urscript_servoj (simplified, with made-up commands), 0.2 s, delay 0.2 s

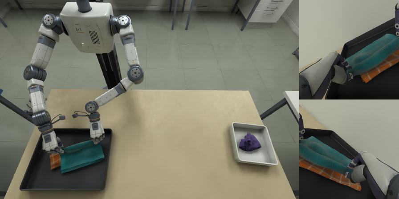R joints 57 21 -60 56 51 -33 14, 772 -118 63, 23 18 -96, 91 30 27, 0, tips 16 35 125, 17 55 127, 7 44 66, -10 40 59, -21 40 53. L joints 66 18 -90 73 14 -66 97, 709 71 51, 30 -2 -96, -91 -30 -28, 1, tips 14 -36 123, 16 -57 124, 6 -45 62, -10 -43 56, -22 -42 51. Torso joints 720. Base. Camera 1000 383 992, -54 1 -84, 0 100 2
right: servoj([0.9995, 0.3718, -1.0423, 0.9749, 0.8843, -0.5724, 0.2374])
right: rq_move(255)
right: set_thumb([0.016, 0.035, 0.125])
right: set_index([0.017, 0.055, 0.127])
right: set_middle([0.007, 0.044, 0.066])
right: set_ring([-0.010, 0.040, 0.059])
right: set_little([-0.021, 0.040, 0.053])
left: servoj([1.1542, 0.3085, -1.5704, 1.2801, 0.2512, -1.1588, 1.6855])
left: rq_move(254)
left: set_thumb([0.014, -0.036, 0.123])
left: set_index([0.016, -0.057, 0.124])
left: set_middle([0.006, -0.045, 0.062])
left: set_ring([-0.010, -0.043, 0.056])
left: set_little([-0.022, -0.042, 0.051])
set_torso([0.720])
set_base([0.000, 0.000, 0.0000])

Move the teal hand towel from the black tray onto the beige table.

right: servoj([0.9724, 0.3677, -0.9888, 0.9921, 0.7740, -0.3819, 0.2777])
right: set_thumb([0.016, 0.054, 0.117])
right: set_index([0.020, 0.033, 0.118])
right: set_middle([0.007, 0.045, 0.063])
right: set_ring([-0.010, 0.041, 0.056])
right: set_little([-0.021, 0.041, 0.052])
left: servoj([1.2000, 0.3159, -1.6238, 1.3039, 0.0664, -1.1889, 1.7794])
left: rq_move(255)
left: set_thumb([0.016, -0.050, 0.118])
left: set_index([0.018, -0.044, 0.119])
left: set_middle([0.006, -0.045, 0.063])
left: set_ring([-0.010, -0.044, 0.056])
left: set_little([-0.021, -0.041, 0.052])
